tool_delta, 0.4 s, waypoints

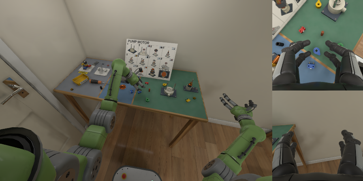R 666 566 418, 36 14 92, 93 1 -37, 126, tips 18 -74 147, 18 74 147, -18 74 147, -18 -74 147. L 32 557 548, 52 83 19, 35 -1 -94, 40, tips 18 28 146, 18 -28 146, -18 -28 146, -18 28 146. Base. Camera 630, 0 74 67, 100 0 0

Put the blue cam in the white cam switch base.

R500500500t500500500i500500500m500500500r500500500 L501496525488510516501t500500500i500500500m500500500r500500500
